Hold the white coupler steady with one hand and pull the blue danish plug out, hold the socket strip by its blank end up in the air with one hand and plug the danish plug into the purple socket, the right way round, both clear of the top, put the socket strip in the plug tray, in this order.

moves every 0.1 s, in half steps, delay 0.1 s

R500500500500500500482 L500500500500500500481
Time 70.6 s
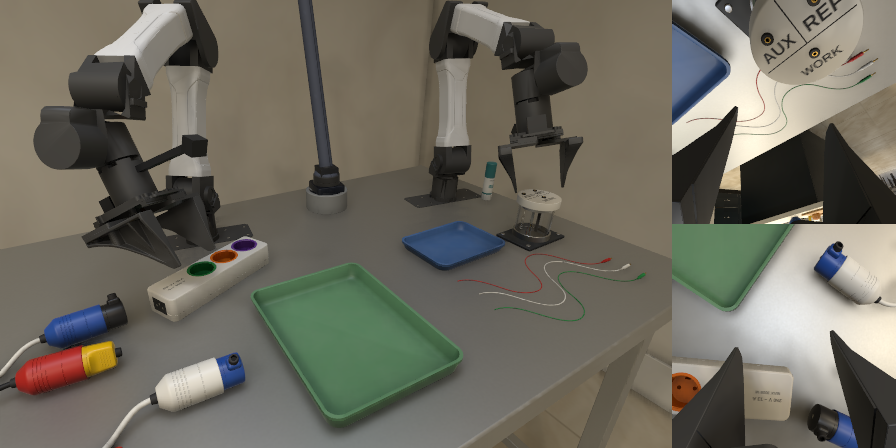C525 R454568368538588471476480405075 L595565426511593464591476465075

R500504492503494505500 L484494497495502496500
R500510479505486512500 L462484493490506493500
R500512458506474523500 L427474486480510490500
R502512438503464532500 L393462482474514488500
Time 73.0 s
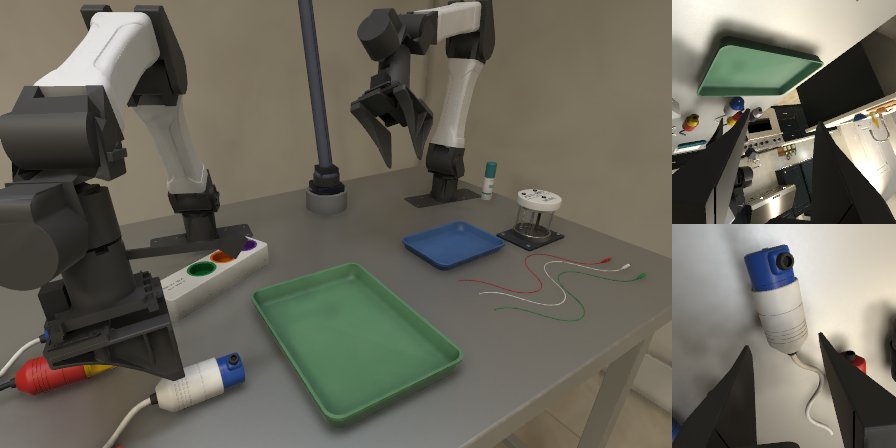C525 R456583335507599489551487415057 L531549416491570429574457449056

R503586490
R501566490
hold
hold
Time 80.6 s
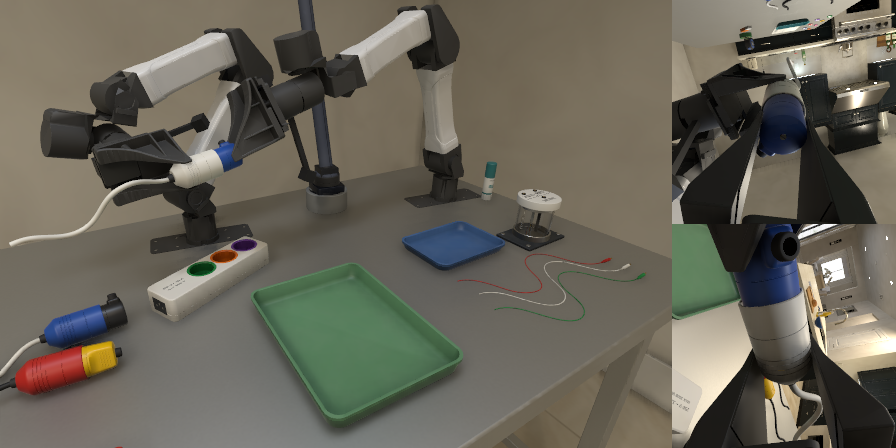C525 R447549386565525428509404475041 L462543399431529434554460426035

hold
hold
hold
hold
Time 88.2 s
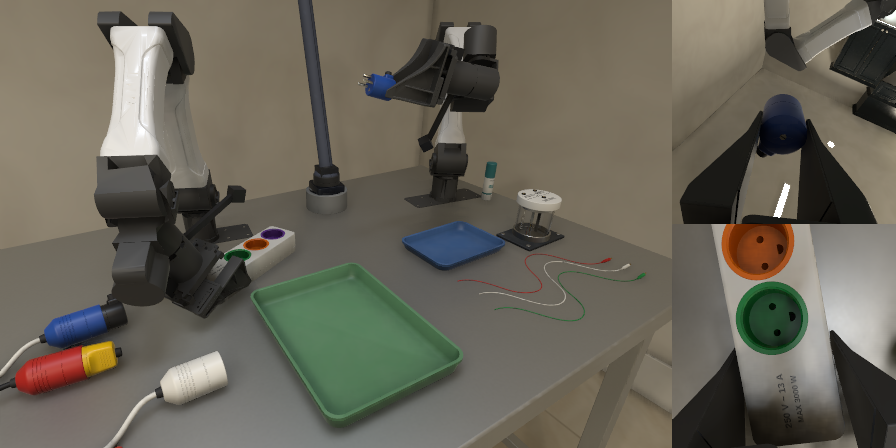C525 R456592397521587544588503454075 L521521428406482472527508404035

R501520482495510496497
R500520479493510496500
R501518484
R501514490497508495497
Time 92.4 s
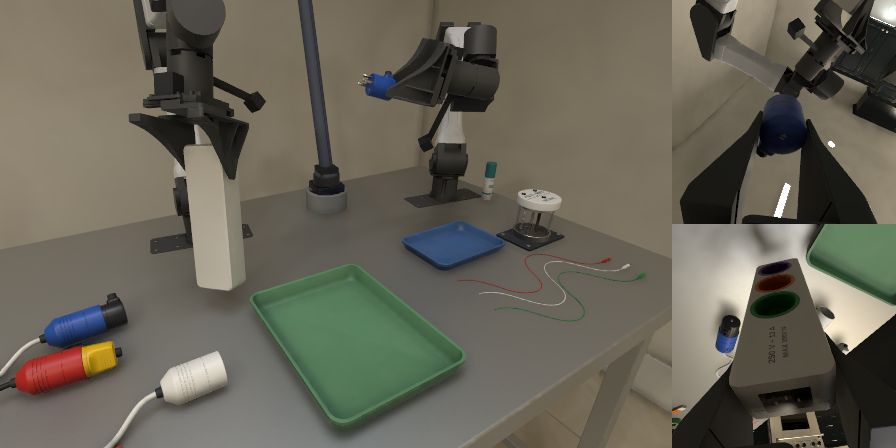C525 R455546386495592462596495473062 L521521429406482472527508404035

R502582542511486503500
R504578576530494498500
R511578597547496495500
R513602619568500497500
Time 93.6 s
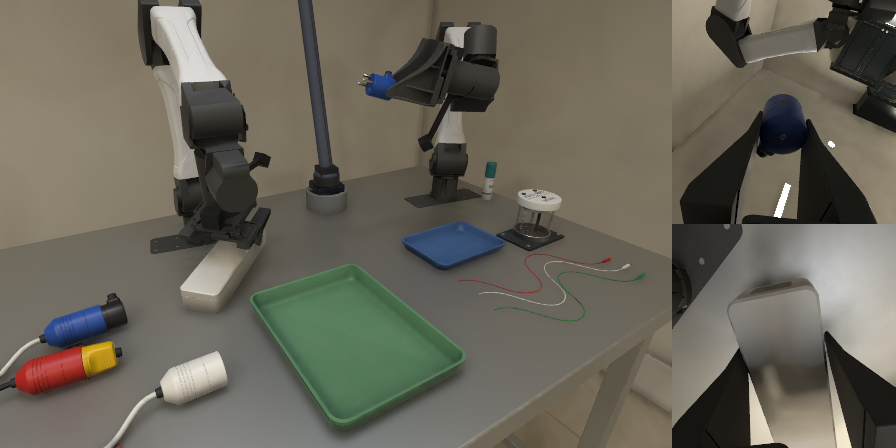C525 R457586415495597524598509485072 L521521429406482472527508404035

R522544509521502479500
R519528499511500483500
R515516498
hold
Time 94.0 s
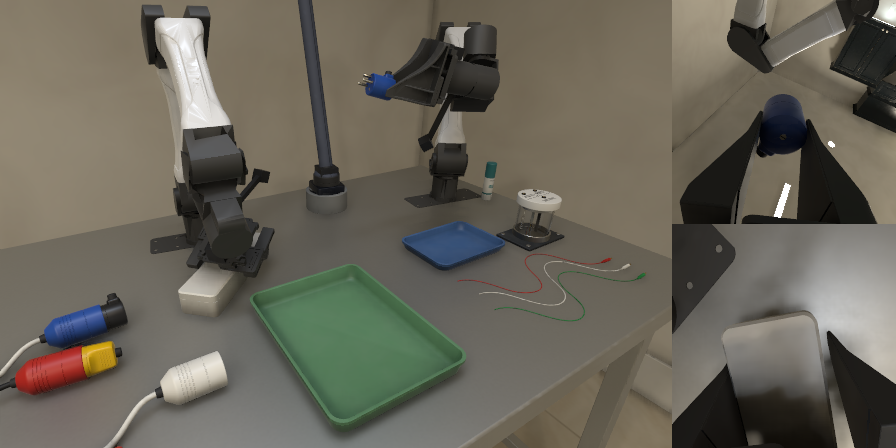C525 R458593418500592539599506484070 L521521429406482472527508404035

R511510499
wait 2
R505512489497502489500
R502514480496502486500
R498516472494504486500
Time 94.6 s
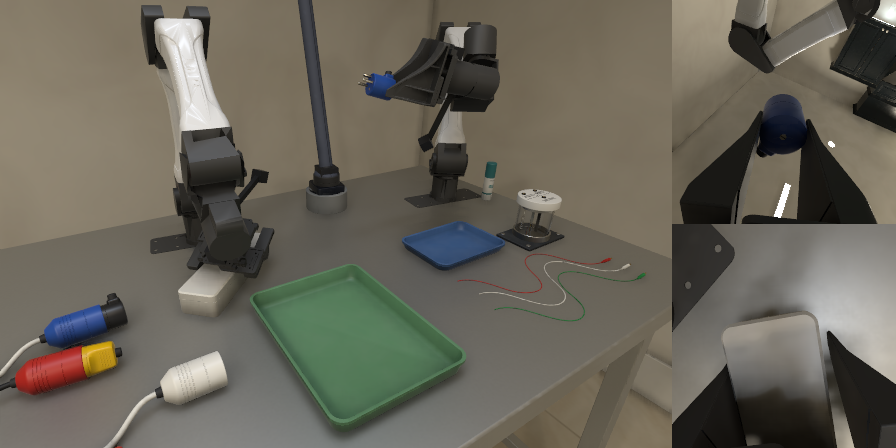C525 R458593418501592540599505485070 L521521429406482472527508404035

R496516472494502486500
R499516477493500488500
R501516482493498489460
R501516484493498494460
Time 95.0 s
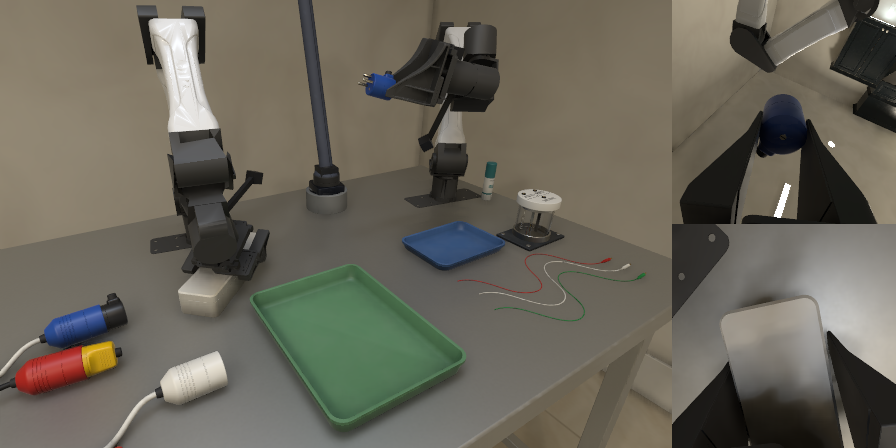C525 R457593416507592539598501482070 L521521429406482472527508404035

R503516484493500494460
R503516484493500494490
R503510484493498494490 L503482511
R503476489490496491490 L511498514489498495500
R508436494488492486500 L519514514488494490500
R523398507479482471500 L529526515482488484500
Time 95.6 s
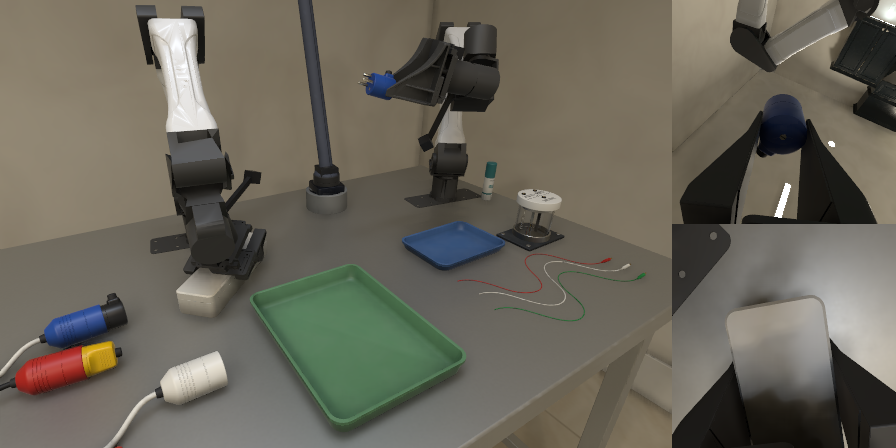C525 R457593416507592539599499483062 L521521429406482472527506404035

R539364524476472455500 L532542512481484480500
R554354550478460441500 L528552504482480478500
R561362575483450432500 L518550495480480477500
R564376586488444428500 L504532487479482479500
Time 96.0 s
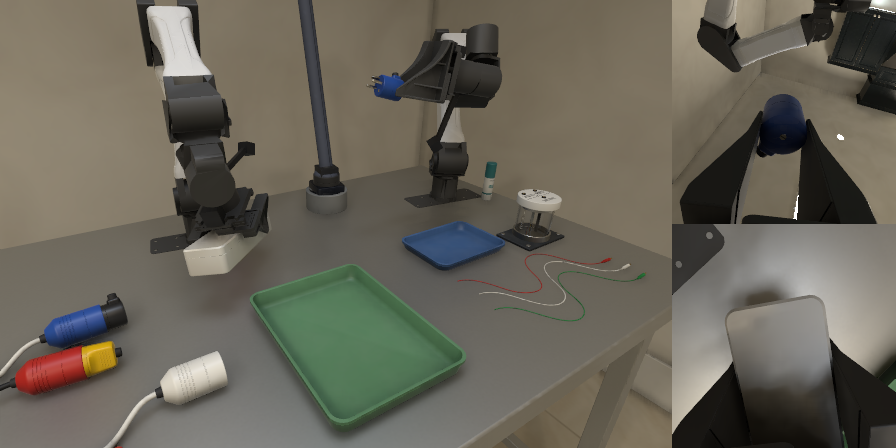C525 R462578415521595523598479497062 L525523431407485467534493406035

R567388583487440423500 L493516475480482482500
R572394572484438420500 L482518463492484485500
R579398563480436415500 L479520458500486487500
R580400561478436412500 L485512460500488492500
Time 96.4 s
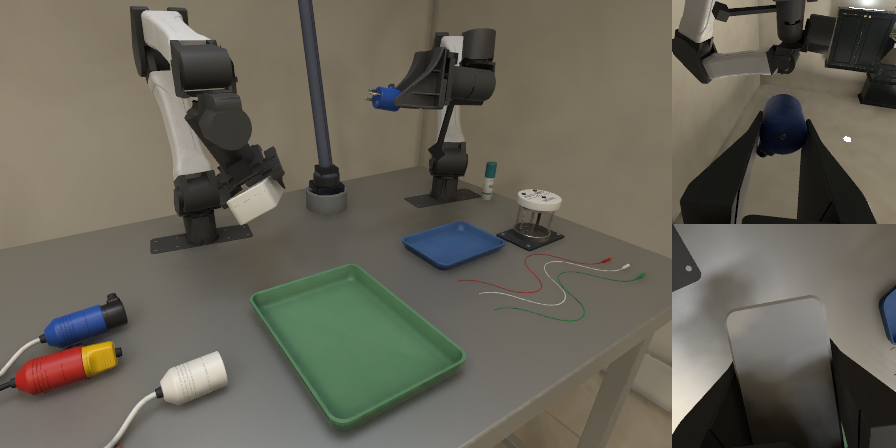C525 R470566425543587524584452525062 L523527430407490464537484409035

R578402561478434412500
R578402559479434410500 L501504475
R579402557479434408500
R575406558479434408500
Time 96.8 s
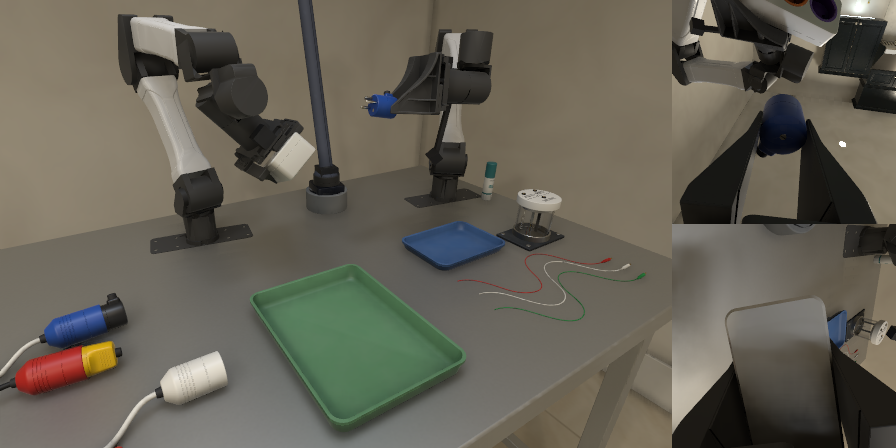C525 R478556435560573534554432549062 L522529426408493461539484409035

R571410557483434411500
R566424551488440421500
R560440543493444431500
R552452534497452441500
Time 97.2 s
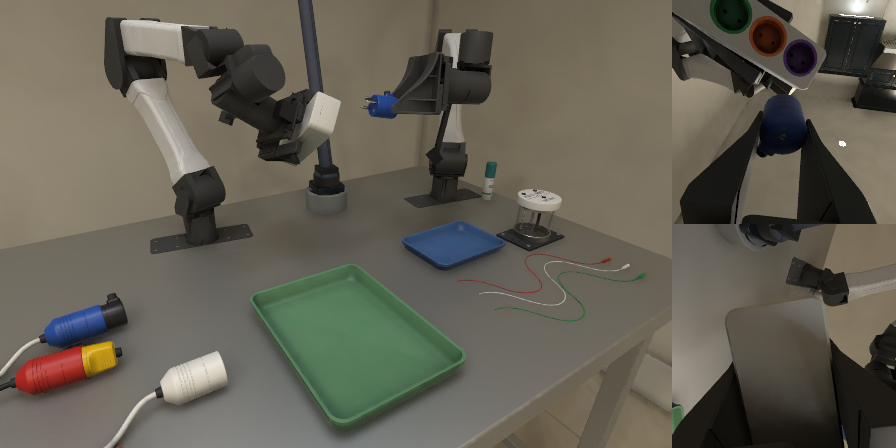C525 R485548443568555548516424563062 L522529426408493461540484410035

R544462528498460451500
R534470520497470460500
hold
hold
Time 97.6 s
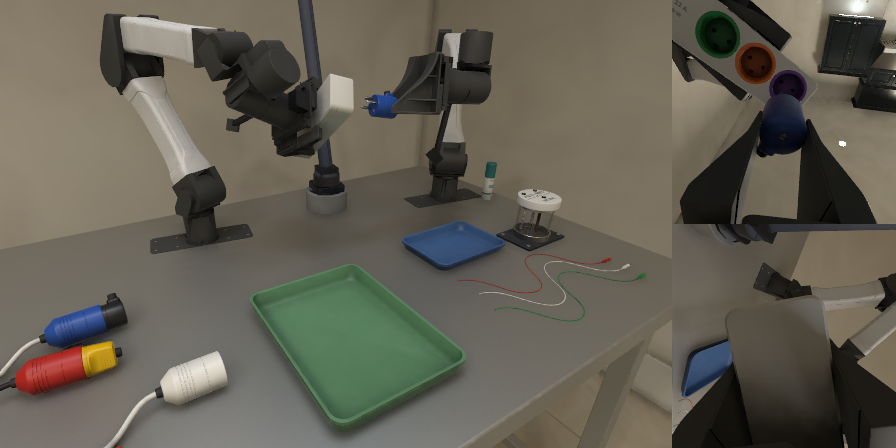C525 R490545446568544558494424565062 L522529426408493461540484410035

R512484508
L499492489500498500500
L489500486499504504500
L480506484499510510500
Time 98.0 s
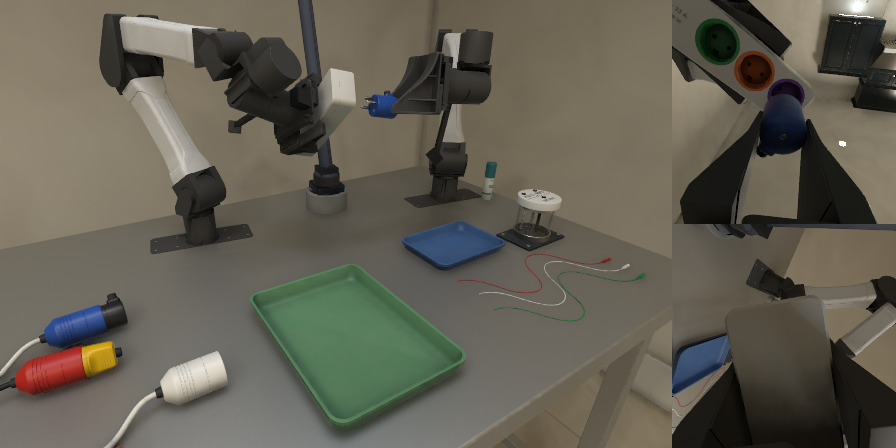C525 R491544446569542559490425565062 L522529426408493461540484410035

L472492475494510513500
L467476471489508516500
L465472477
L468476480489502507500
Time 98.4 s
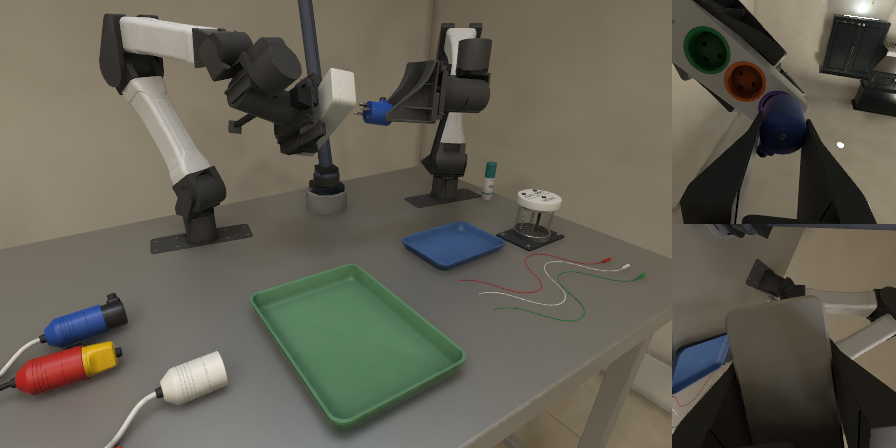C525 R491544446569542559490425565062 L519531422407490464537488408035

hold
hold
L494470486
hold
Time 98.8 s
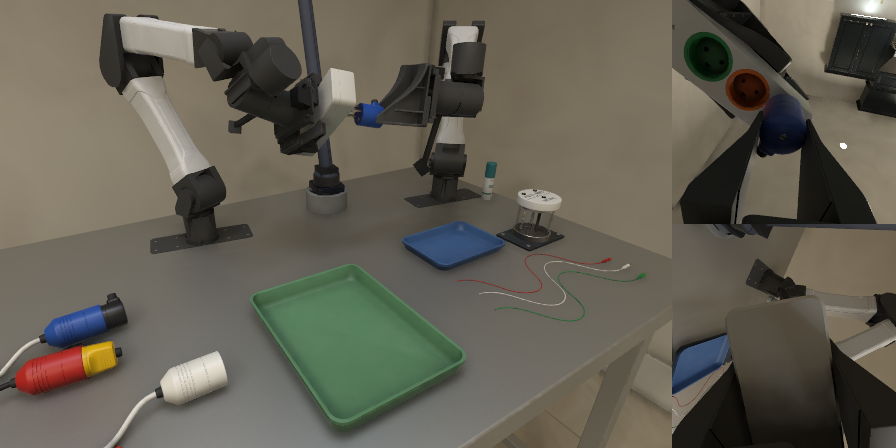C525 R491544446569542559490425565062 L516532421407489466535488407035

hold
L496460486486496504500
L496450484482496505500
L496444484480498504500
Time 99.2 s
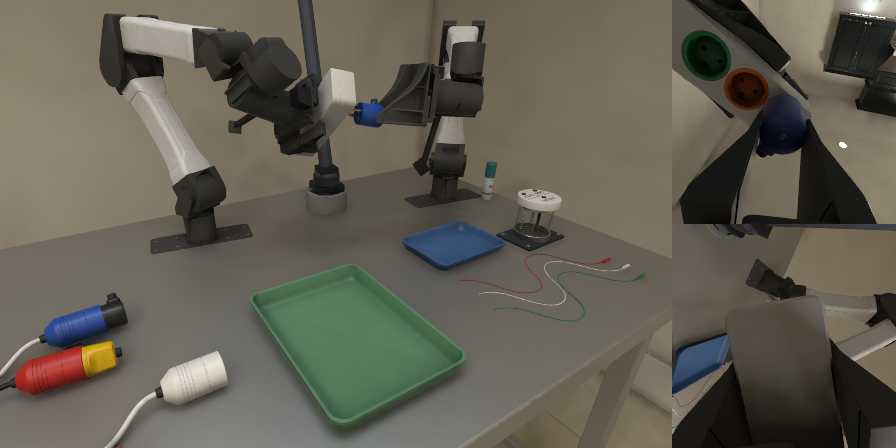C525 R491544446569542559490425565062 L515531421407489465536488407035

L496442484480498504500
L498450487482498505500
L497460489
hold
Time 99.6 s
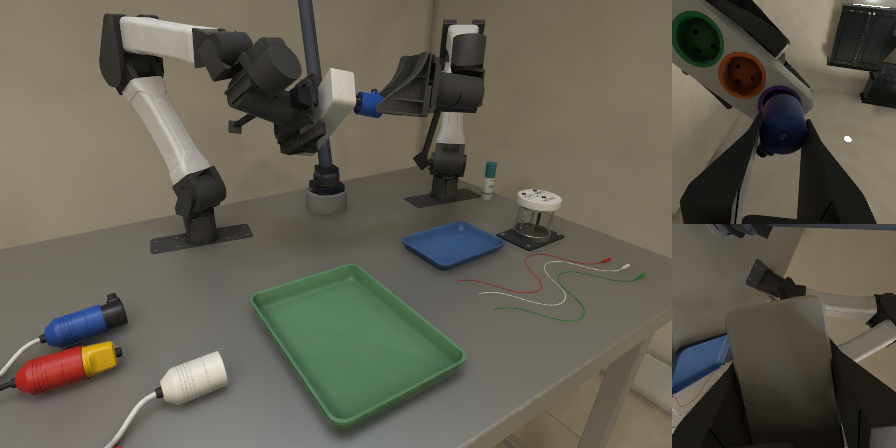C525 R491544446569542559490425565062 L515527420407487466536485408035

hold
R507488511503492490500 L494472492
R506488514505490491500 L490472493
L485472493
R506488514507492492500 L485470493490498505500
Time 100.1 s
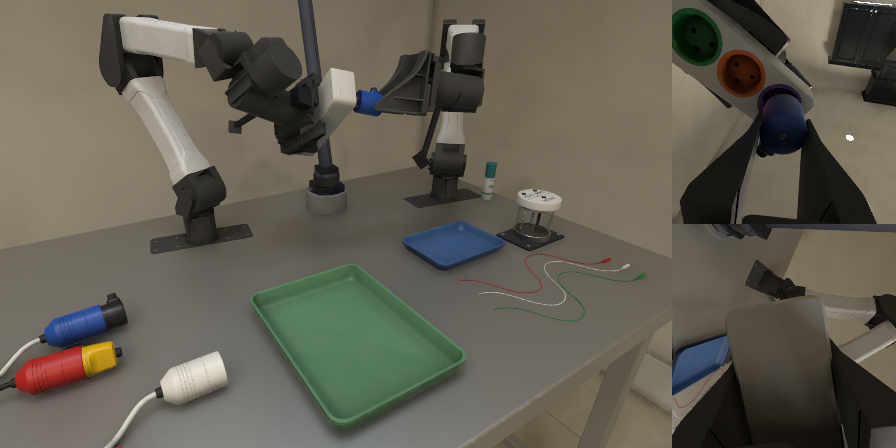C525 R491544447569542559489425565062 L515527421407486467535484408035

R506486514 L488470492
R506486514508492494500 L490472491
L493472489
hold
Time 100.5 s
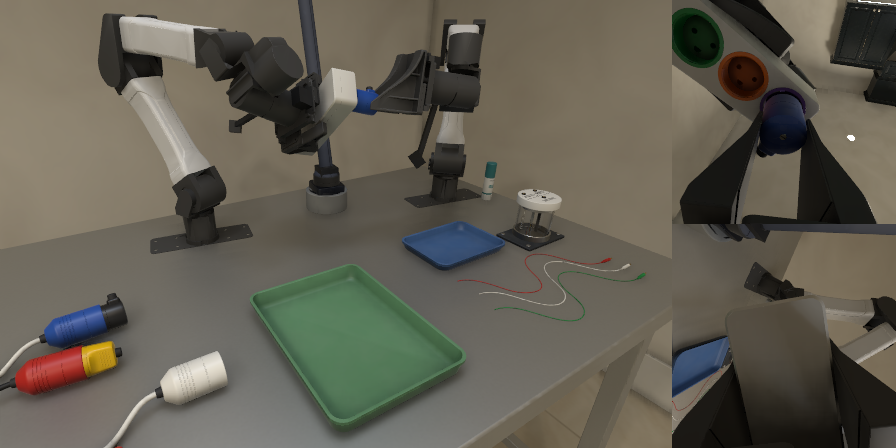C525 R491544447568542560489425565062 L513526421407486467535484408035

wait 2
R505486512 L495472490
R504486514
R504486516507492492500 L492472491
R504486516505492491500 L492472491
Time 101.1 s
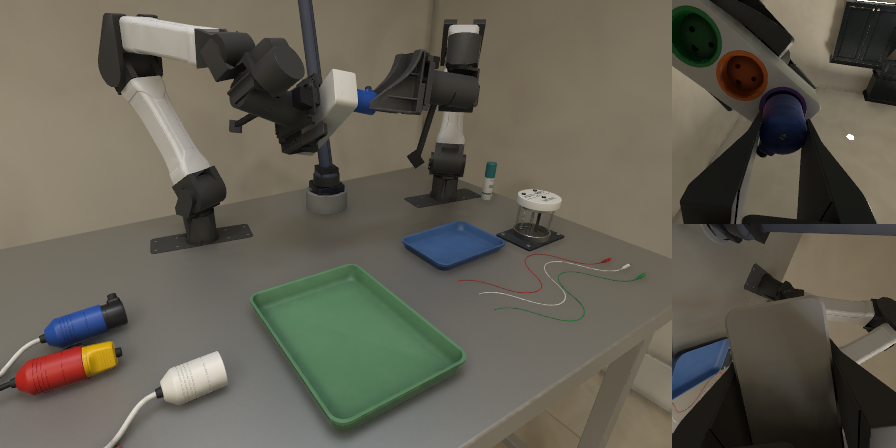C525 R491544448568542561489424564062 L513526421407485467535484408035

hold
R502490513504492493500
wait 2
R503494511504494495500 L492476491493496504500
R505498510502496499500 L491478489496496505500
R506502508502498501500 L489480486497494503500
R506504508501498502500 L488482486499494504500
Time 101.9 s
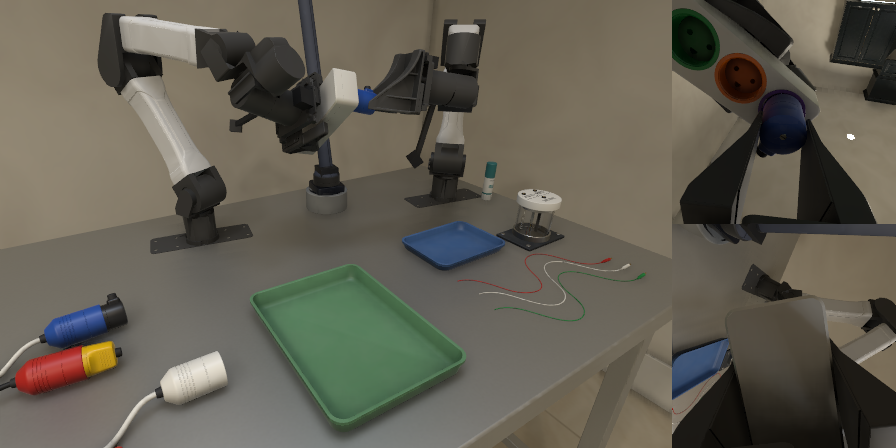C525 R491544448567541561488424564062 L512526421407485467535484408035

R507508506501500502500 L486480483
R509510505 L486480483499494504500
R509510505499498502500
R508508507
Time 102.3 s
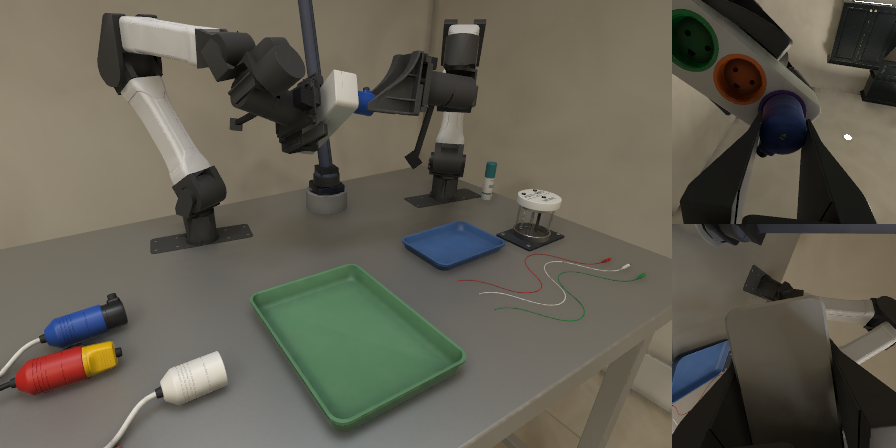C525 R491544448567542561491423563062 L512527421407486466536486408035

hold
hold
R510510509501494498500 L481462488492496506500
R511514514502490501500 L472448488487498509500
R511520518504488501500 L461430490480498511500
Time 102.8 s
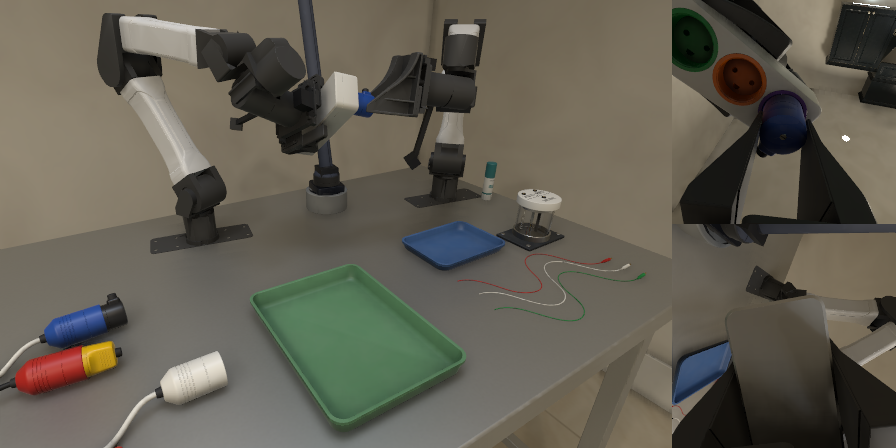C525 R491545448567543560493423563062 L511527421407486465537487408035

R514526523505484504500 L454412493473500513500
R512532529505482504500 L447394497466502517500
R513536533507478504500 L439376501461502520500
R514540538508476507500 L436364504456504522500
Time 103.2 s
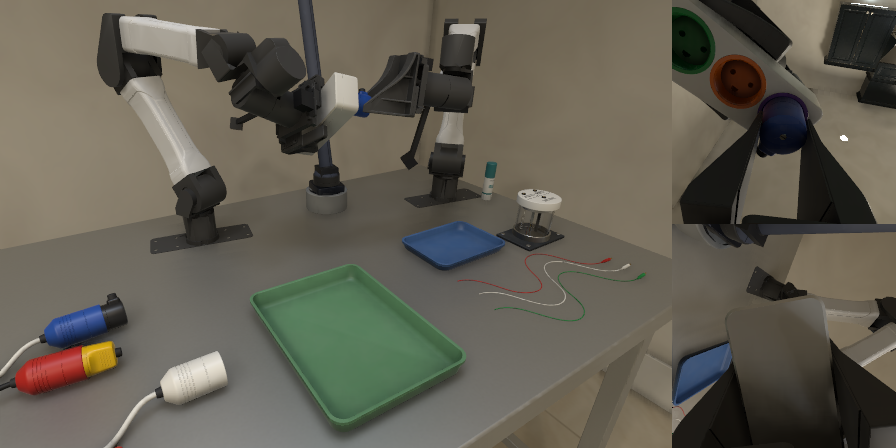C525 R491545448567543561494422562062 L510527420408486465537487408035

R515542540508474507500 L437356508453504526500
R500500500500500500500 L500500500500500500500
hold
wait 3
R501502502502498501513
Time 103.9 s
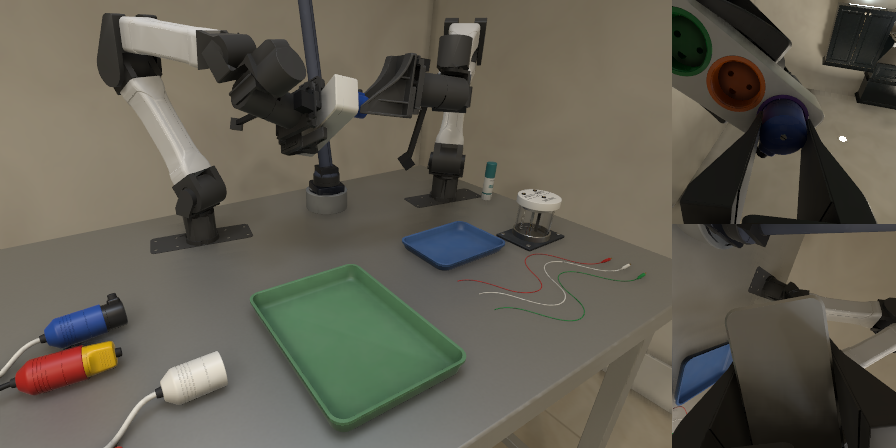C525 R491545448567544560494423563062 L509528420408486464538487408035

hold
hold
hold
R498498499500498500500
R480484482492506500500 L499486502495500503500
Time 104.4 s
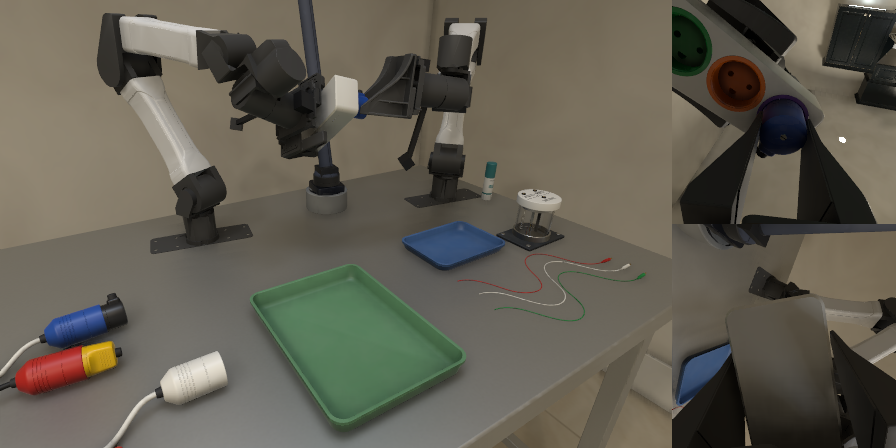C525 R491545448567544560495423563075 L509528420408487464538488408035

R458468458484514497500 L499482504
R441454439482520499500 L499482504493500504500
R433446430481522501500 L498484501494500505500
R434456443476512512500 L489490488507494506500
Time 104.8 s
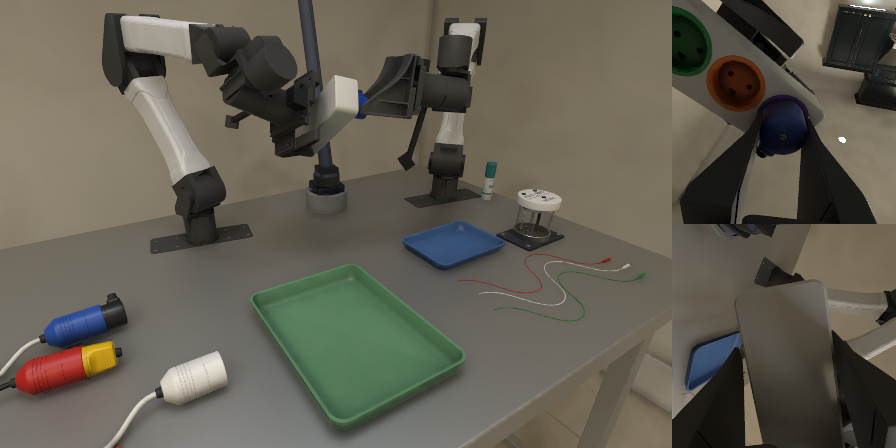C525 R489543442571546553499425566075 L509528420408487464538488408035

R443470454465504525500 L476500474521488508500
R453478455453500538500 L463518456539480508500
R460480440438506546500 L456536437556470508500
R462480424426512551500 L460540419565462505500
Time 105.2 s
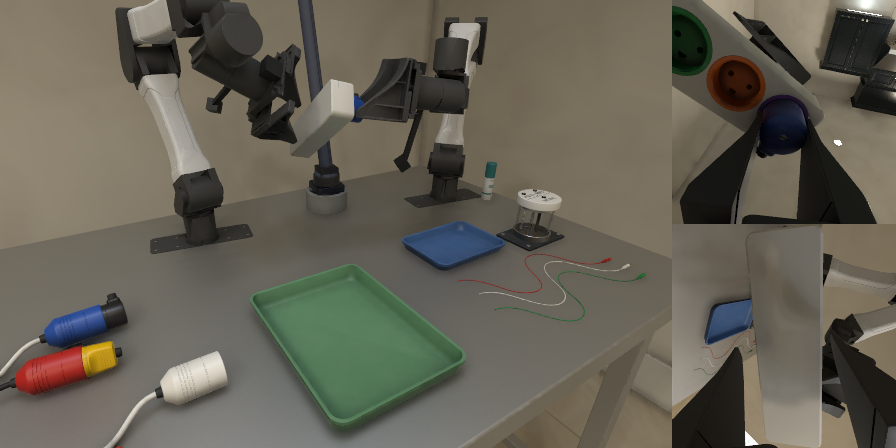C525 R483536433573555540507436576075 L506531419408489463538493408035

R464482410420518551500 L467540407568454502500
R473482396415528548500 L478540398568450495500
R481484384412536545500 L490542393570446490500
R485492383412540545500 L505544387569444485500
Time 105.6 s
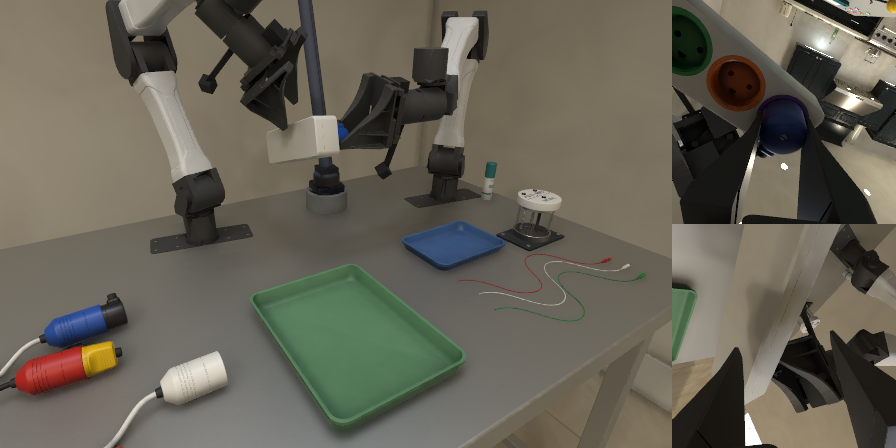C525 R481530424564576515516468593075 L500540410414506449551519416035

R489502382412546545500 L522546384568444481500
R500518383410548544500 L540550380570444477500
R513534387408548541500 L557550379569444473500
R531566397408546541500 L580546380569444471500
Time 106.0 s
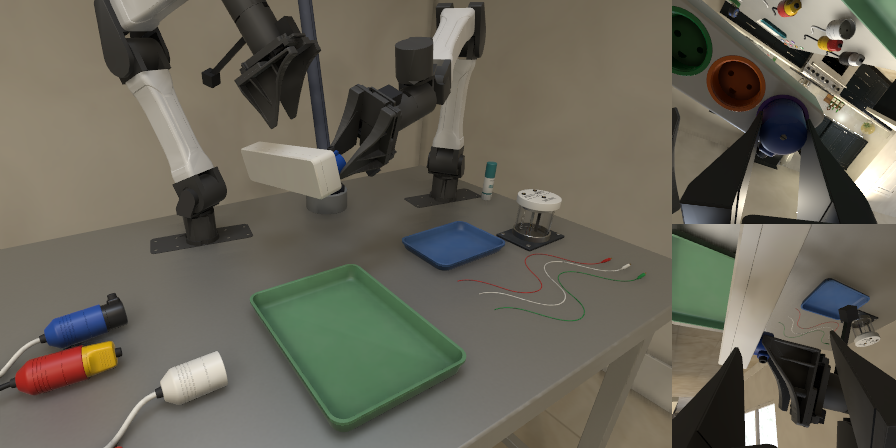C525 R480531413546586479529508595075 L500547394429531437570535438035

R544596409412542543500 L595540386567448472500
R551604415418532536500 L600534405561454477500
R553592420426522524500 L593528428556462481500
R542566421439516509500 L579522453548470487500
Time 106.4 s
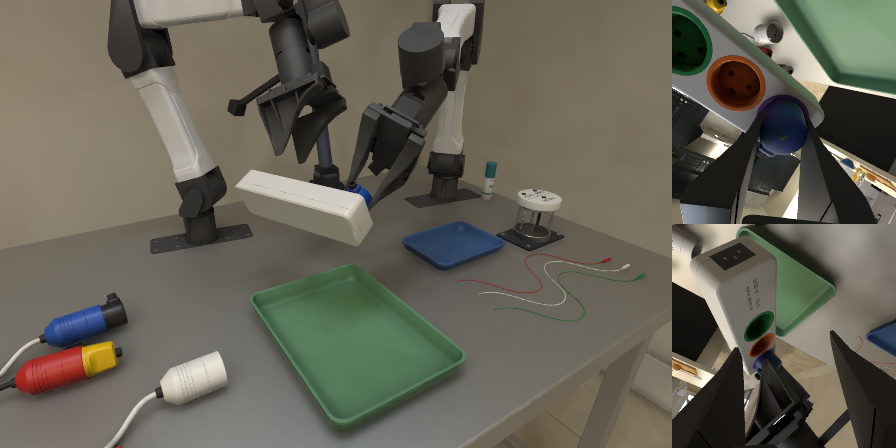C525 R484545403520580444532549581075 L510552374450558435586537466035

R536540427454512499500 L561516472540478491500
R529520444468508495500 L539508489528484496500
hold
hold
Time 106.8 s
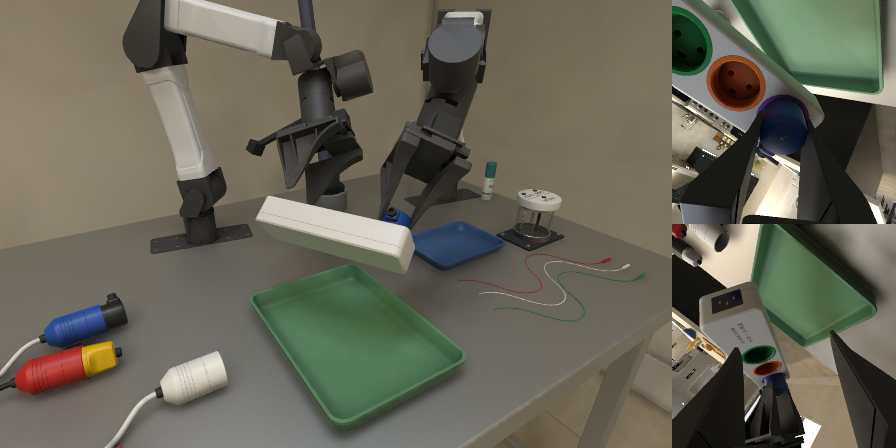C525 R488555394511567427533567567075 L521556366462572442592535483035

R508502481
hold
hold
R493496473489500503500
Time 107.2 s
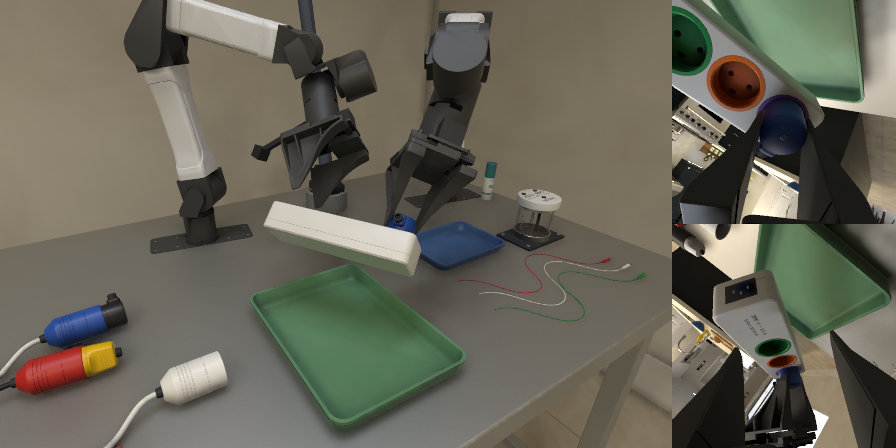C525 R490554392513564424535569564075 L522558368464576446593534487035

R492486458484500504500
R489484445481498507500
R489482438481498509500
R494488442482496511500
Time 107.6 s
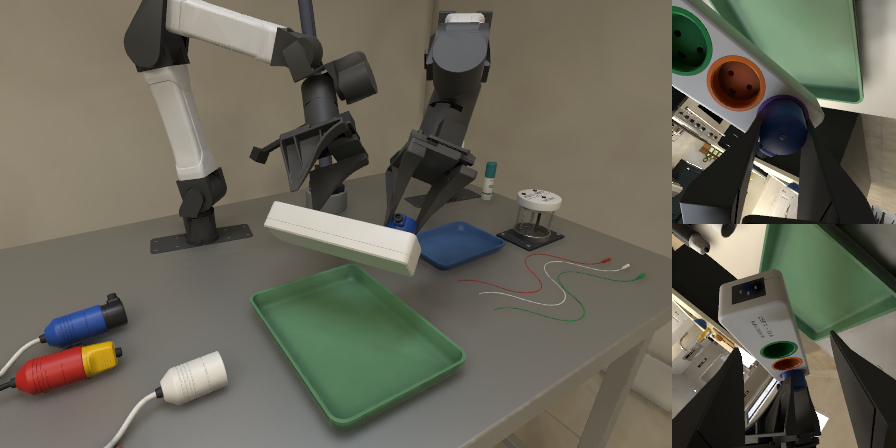C525 R489554389511562423534571562075 L522558368464577446593534487035

R498494449484496512500
R499496462486496511500
hold
hold
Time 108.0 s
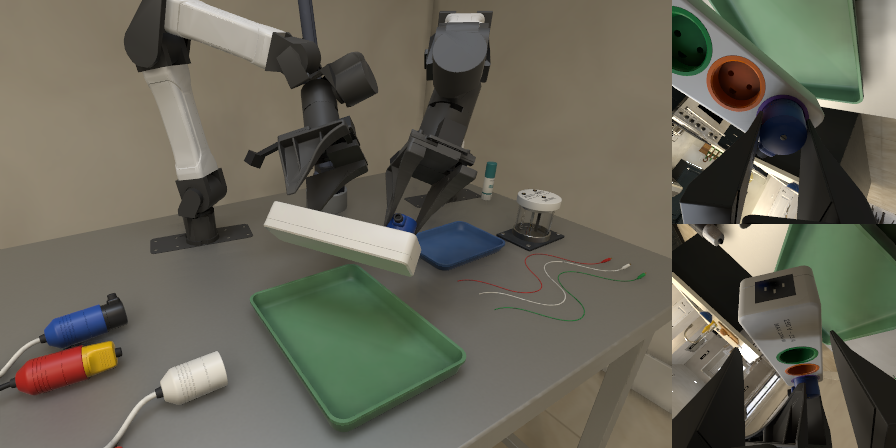C525 R488553383510559420529576559075 L522558368464577446593534487035

hold
R499520481499500504500
R502538471505500504500
R503552461507500504500
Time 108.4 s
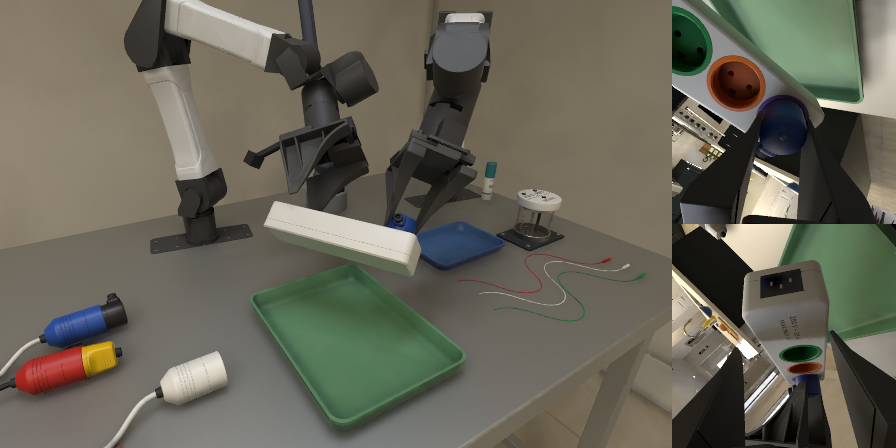C525 R489553382510558419527577558075 L522558368464577446593534487035

R507560456509498505500
R507558456
R506552460
hold
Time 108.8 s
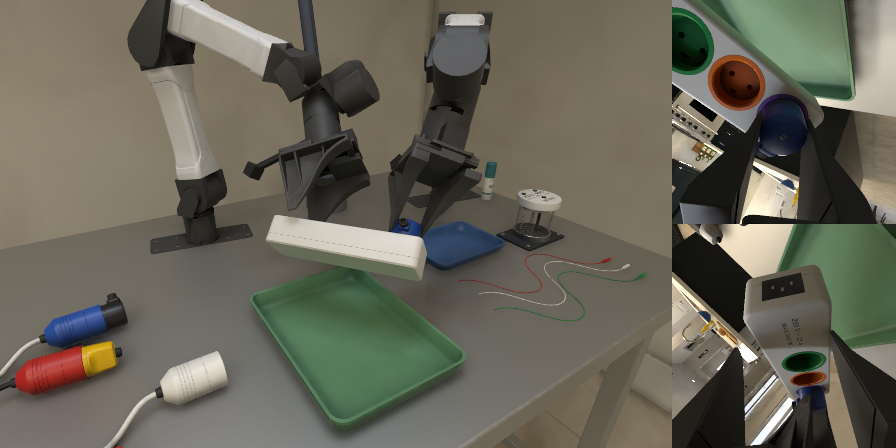C525 R489557377509559420528576559075 L524559367468578445594531490035

hold
R502528488
hold
hold
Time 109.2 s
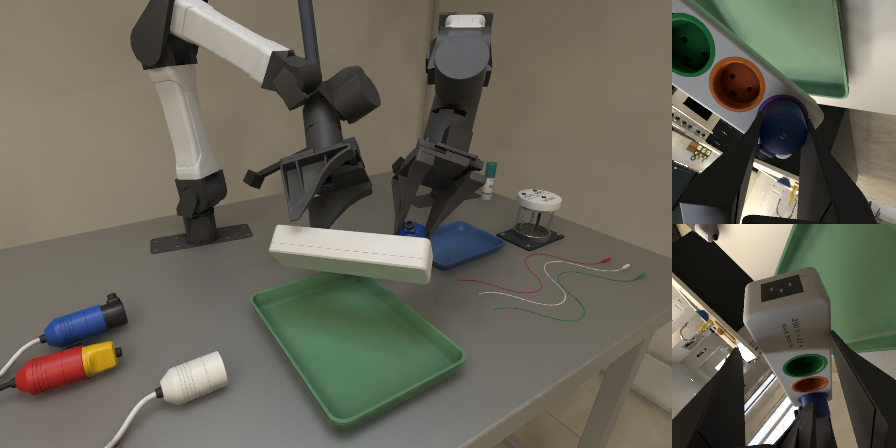C525 R490559374510559420528576559075 L525560367470578445595530491035

hold
R497490510497502497500
R498460522491502489500
R496454526
R494454521491504489500
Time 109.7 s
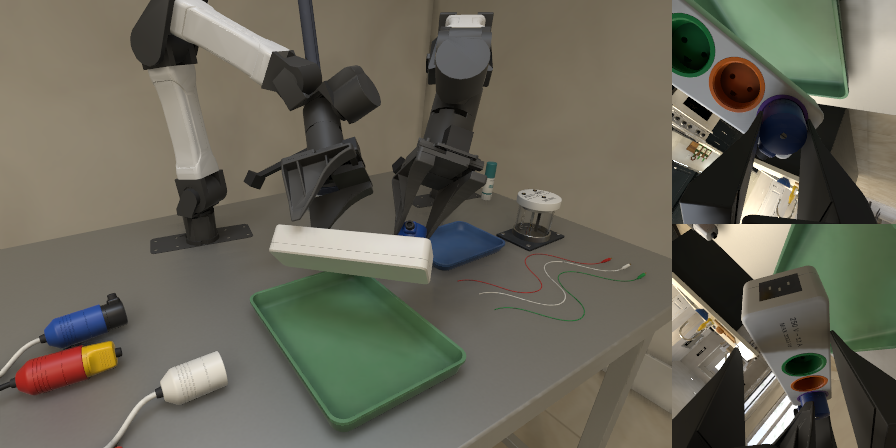C525 R491559375512559420528575559075 L525560367470578445595531491035

R488462511
hold
hold
R490456520496502493500 L487478494498500508500
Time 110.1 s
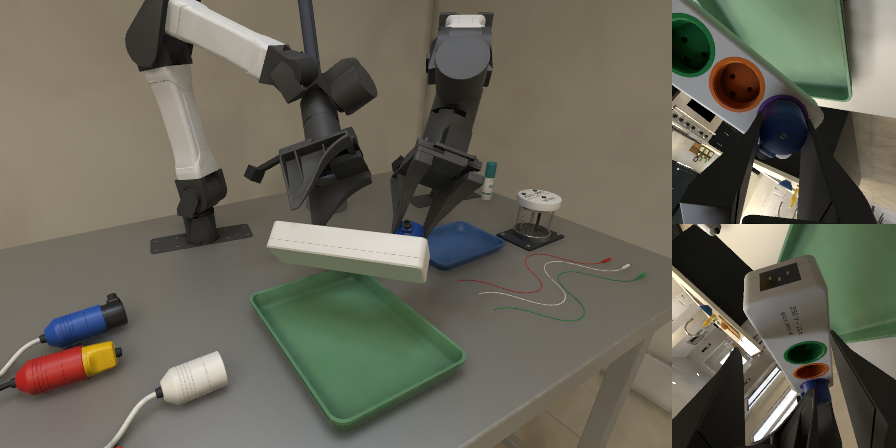C525 R490556377513557419530576558075 L524560367468578446594532490035

R484436539500498487500 L496482499500498506500
R469422574518492482500 L507454512491508508500
R451418600539488480500 L518418530478520512500
R427434612557484484500 L531388557462538514500
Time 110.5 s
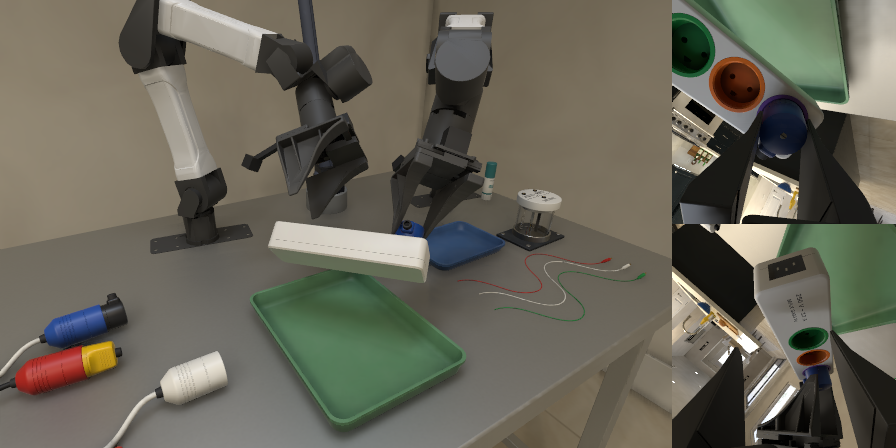C525 R489552381516557420531574559075 L525560368469579447595531491035

R411460617572478488500 L544360584447550516500
R406488620580472491500 L543336588430560517500
R412504620583468487500 L527332583416566515500
R429516619585466482500 L507350581413570512500
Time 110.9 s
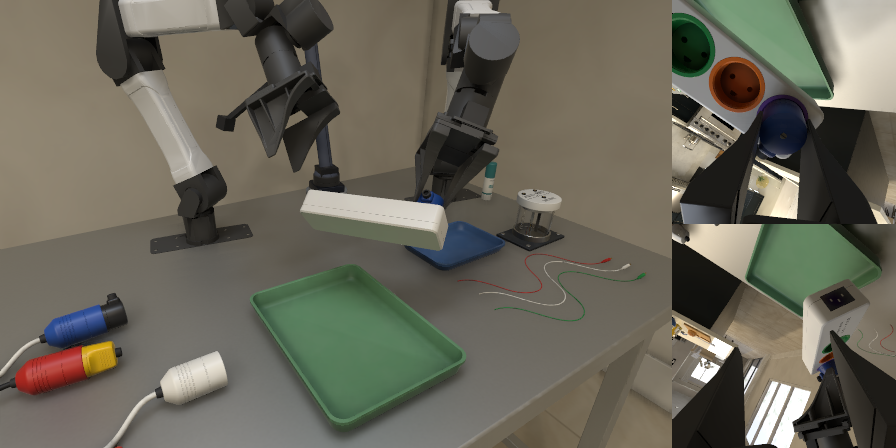C525 R479541394531573439533552579075 L535552383459574446591531473035

R452522619583462475500 L494378584414572508500
R481520618579456465500 L485400585416570502500
R512514614575454458500 L480410588415568499500
R542512604571452450500 L476408587411564498500
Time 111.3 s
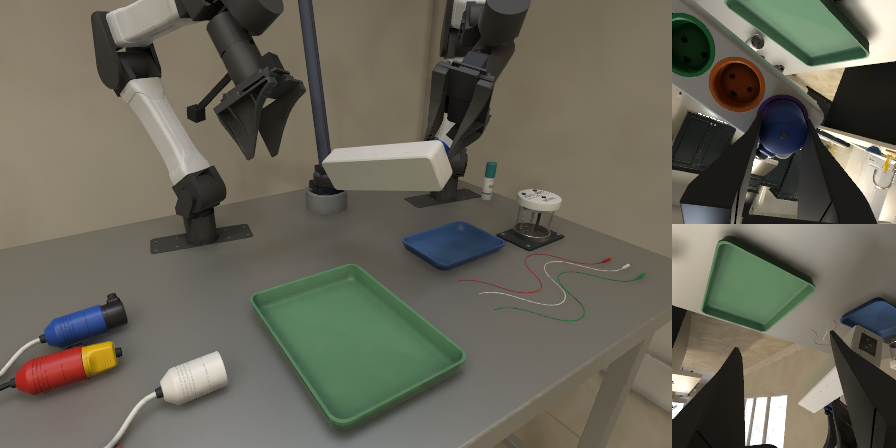C525 R471542406546583468530519594075 L538541397443556440579519442035

R567514597570450448500 L472404588409562498500
R586516590572452448500 L468404586405560497500
R600514584572456447500 L465410588406558495500
R612508579569458445500 L461418589407556495500
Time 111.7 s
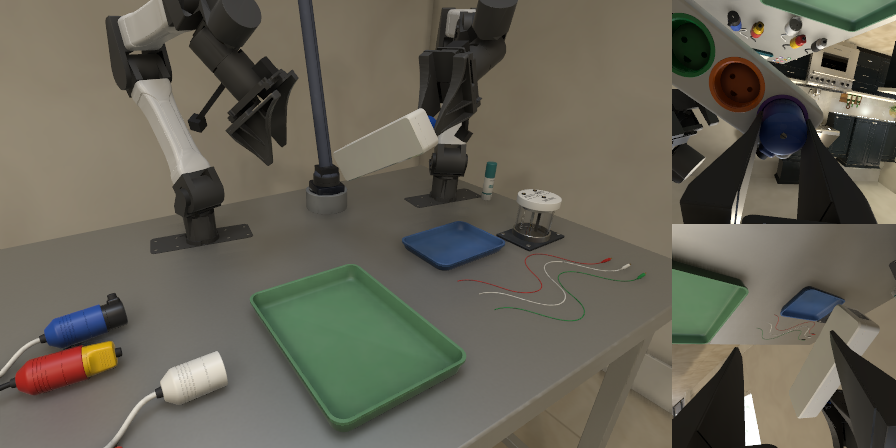C525 R477546417564576503514484598075 L536534412429539441562494422035

R613504576565460444500 L459426588410554494500
R608500572560464447500 L457432581416550496500
R601494568550466450500 L459436573422546495500
R588490562540472458500 L461442561430540496500
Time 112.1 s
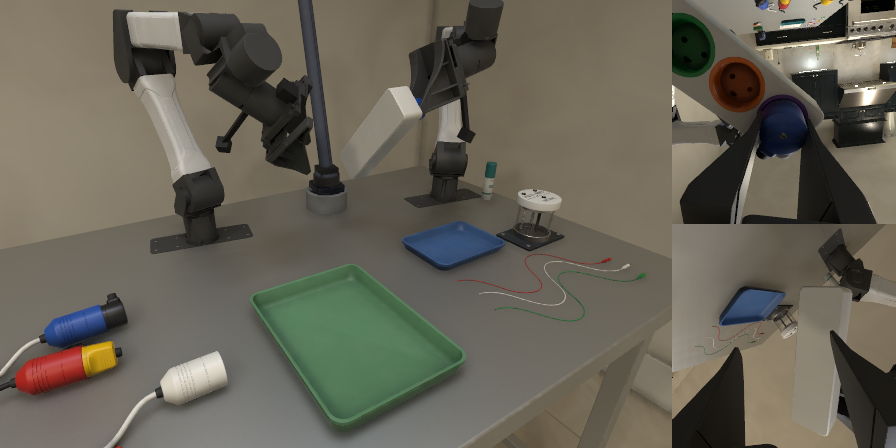C525 R490550427574557535493455589075 L532529425419523446545466417035

R574490551531478467500 L467446548440532497500
R554488535520486475500 L474452532452524498500
hold
L487462509470512502500
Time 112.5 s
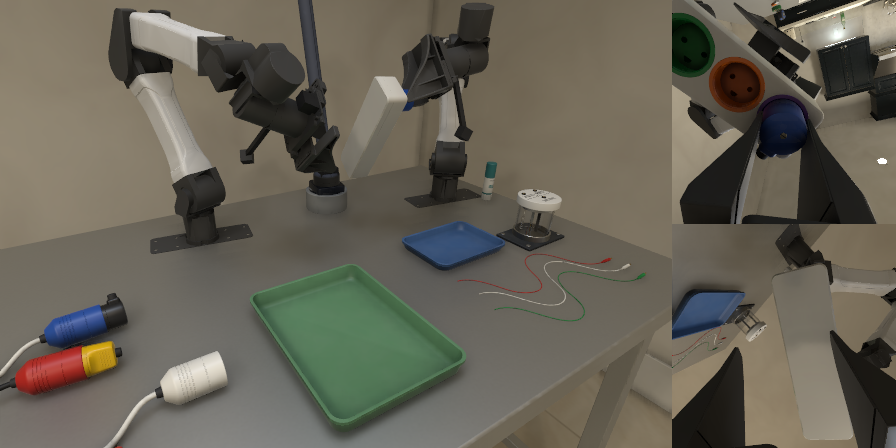C525 R499550434577542549478446581075 L529527432413516453534450420035

hold
R508498509
hold
hold
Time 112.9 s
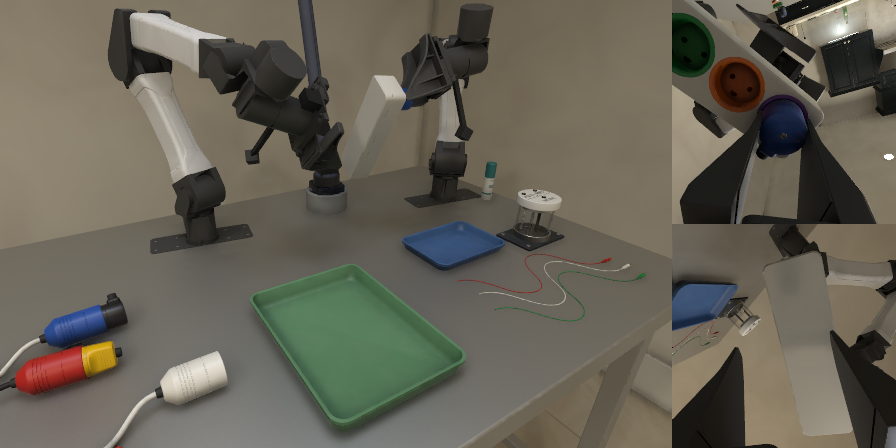C525 R501548433578538549476446581075 L529526432413515454533448421035

R514510515504496501500
R527514523499496502500
R536518534499492502500
R542522535496492501500
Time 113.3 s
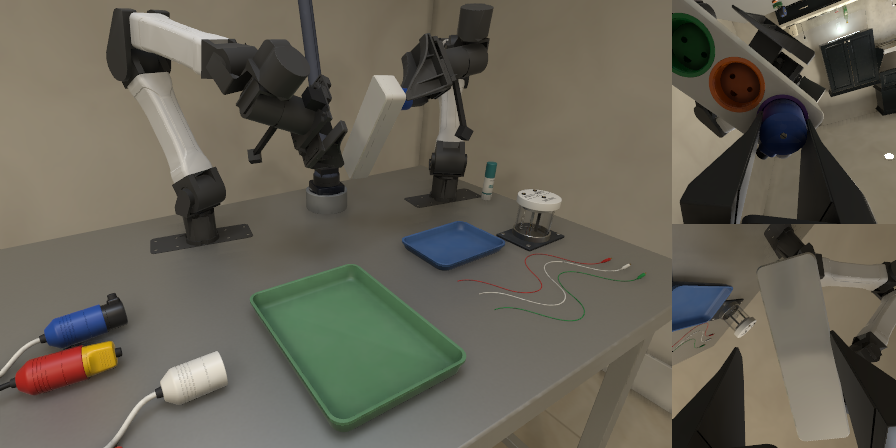C525 R502548436577538551473446580075 L529526432413515454533448421035

R541522529496494501500
R537520522496496499500
R528516512
hold
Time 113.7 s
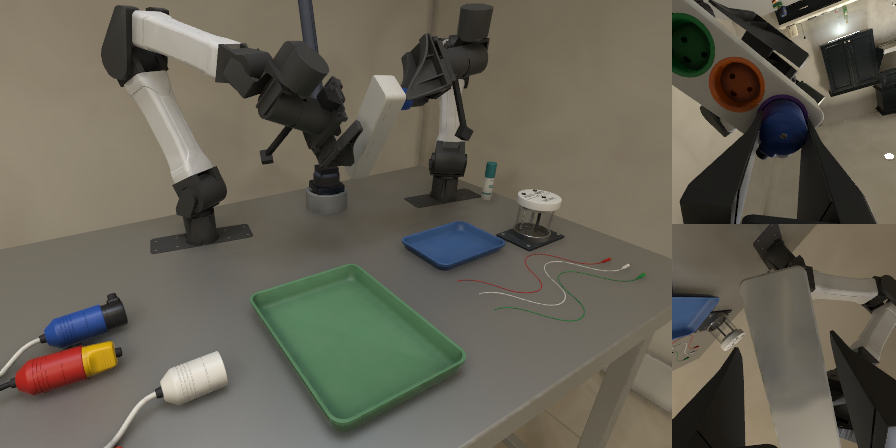C525 R507549442574538556468447578075 L529526432413515454533448421035

R513514498
hold
R509516498
R515518498498504501500
